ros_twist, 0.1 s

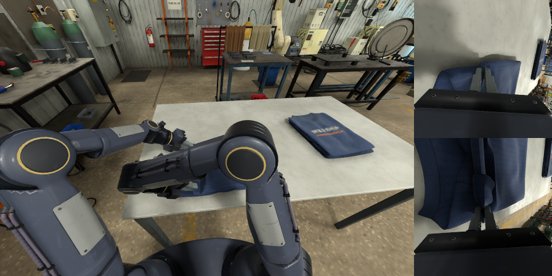R 319 20 840, 19 -67 -71, 3 -72 69, 7. L 538 29 841, 27 -66 -70, 3 -72 69, 6. Base. Camera 55 -7 1338, 73 -8 -68, -10 -99 0

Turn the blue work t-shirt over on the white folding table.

right_twist: {linear: {x: 0.001, y: -0.002, z: 0.000}, angular: {x: 0.59, y: 0.03, z: 0.00}}
right_gripper: {position: 0.024}
left_twist: {linear: {x: -0.001, y: -0.005, z: -0.002}, angular: {x: 0.59, y: 0.01, z: -0.01}}
left_gripper: {position: 0.022}
cmd_vel: {linear: {x: 0.000, y: 0.000}, angular: {z: 0.00}}
